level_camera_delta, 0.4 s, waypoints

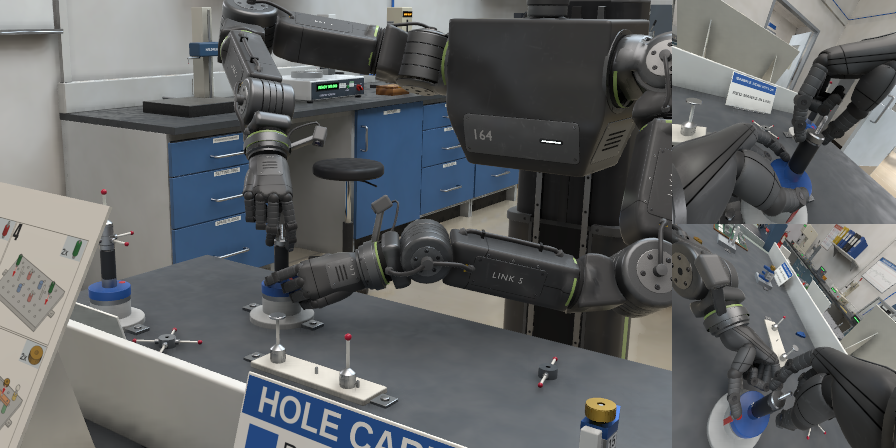R -75 304 1137, 0 100 0, 11 0 -99, 6, tips 0 25 105, 25 51 105, 6 38 60, -8 34 54, -18 34 48. L -67 361 1135, -64 41 65, 71 2 70, 23, tips 18 -16 105, 17 -64 105, 5 -38 53, -8 -36 48, -18 -35 43. Base. Camera 416, 0 24 97, 100 -1 0

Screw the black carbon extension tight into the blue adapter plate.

R499501499500500500494t512512500i493487497r500500500l500500500 L499511502500500497485t495493499i496507499m500500501r500500500l500500500 B500500500
